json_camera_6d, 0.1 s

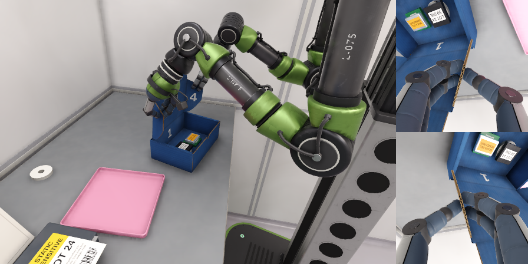R -4 -173 878, -48 81 34, 1 39 -92, 0, tips 0 -7 144, 12 6 145, -12 9 147. L -111 -54 678, -21 52 82, -77 43 -47, 0, tips 0 8 144, 12 -5 146, -12 -8 147. Base. Camera 512, 6 -85 -53
{"right": {"position": [-0.004, -0.173, 0.878], "rotation": [0.878, 0.436, 0.198, 0.013, 0.391, -0.920], "gripper": 0.000, "thumb": [0.000, -0.007, 0.144], "index": [0.012, 0.006, 0.145], "middle": [-0.012, 0.009, 0.147]}, "left": {"position": [-0.111, -0.054, 0.678], "rotation": [0.601, 0.736, -0.312, -0.771, 0.429, -0.472], "gripper": 0.000, "thumb": [0.000, 0.008, 0.144], "index": [0.012, -0.005, 0.146], "middle": [-0.012, -0.008, 0.147]}, "base": [0.000, 0.000, 0.000]}

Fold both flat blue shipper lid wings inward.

{"right": {"position": [-0.001, -0.163, 0.870], "rotation": [0.824, 0.562, 0.069, -0.175, 0.369, -0.913], "gripper": 0.000, "thumb": [0.000, 0.013, 0.133], "index": [0.012, -0.009, 0.138], "middle": [-0.012, -0.010, 0.138]}, "left": {"position": [-0.100, -0.053, 0.685], "rotation": [0.708, 0.690, -0.151, -0.629, 0.518, -0.580], "gripper": 0.000, "thumb": [0.000, -0.011, 0.133], "index": [0.012, 0.009, 0.139], "middle": [-0.012, 0.012, 0.137]}, "base": [0.000, 0.000, 0.000]}
